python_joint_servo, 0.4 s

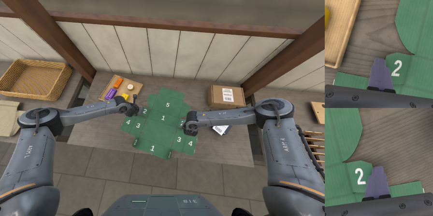R joints 74 29 -123 107 -60 -45 10, 390 -194 45, 32 -18 -93, -38 -92 4, 0. L joints 68 37 -108 91 -40 -32 -60, 516 180 48, 37 -5 -93, -24 -97 -4, 0. Torso joints 774. Base. Head 0 69. Camera 216 0 841, 36 0 -93, 0 -100 0
right.servo_j([1.295, 0.506, -2.149, 1.865, -1.053, -0.790, 0.173])
right.gripper.move(0.000)
left.servo_j([1.190, 0.641, -1.883, 1.593, -0.707, -0.566, -1.051])
left.gripper.move(0.000)
torso.move(0.774)
base.move(0.000, 0.000, 0.000)
head.move(-0.001, 1.200)

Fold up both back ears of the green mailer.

right.servo_j([1.359, 0.609, -2.089, 1.890, -0.876, -0.542, -0.060])
left.servo_j([1.252, 0.568, -1.832, 1.515, -0.894, -0.272, -0.994])
torso.move(0.773)
